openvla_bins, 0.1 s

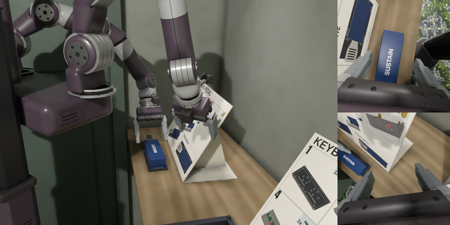R 86 52 828, 23 69 69, 86 19 -48, 94. L -65 100 1050, 11 98 -17, -98 7 -20, 93. Base. Camera 522, 1 -95 -32

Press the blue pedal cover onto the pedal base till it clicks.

128 128 128 128 128 128 255 118 117 124 128 128 128 255 128 128 128
